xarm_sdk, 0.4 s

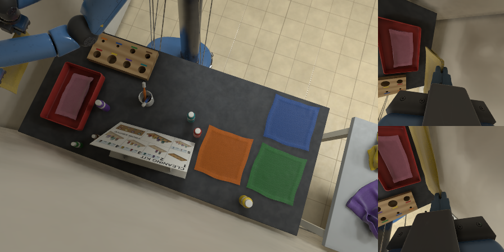R 635 71 413, 37 -33 -87, 66 -57 49, 4. L 765 221 414, 37 -33 -87, 66 -57 49, 5. Base. Camera 232 806 1188, -7 -16 -98, -92 40 0
right.set_servo_cartesian([634.5, 71.0, 413.3, 150.4, 0.3, 49.3])
right.set_gripper_position(40)
left.set_servo_cartesian([765.1, 220.8, 413.8, 150.4, 0.2, 49.1])
left.set_gripper_position(42)
base.move(0.0, 0.0, 0.0)

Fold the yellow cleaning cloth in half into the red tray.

right.set_servo_cartesian([632.9, 74.5, 414.2, 150.1, 0.3, 49.1])
right.set_gripper_position(0)
left.set_servo_cartesian([763.7, 224.2, 414.2, 150.1, 0.2, 49.0])
left.set_gripper_position(0)
base.move(-0.4, 1.0, 0.1)
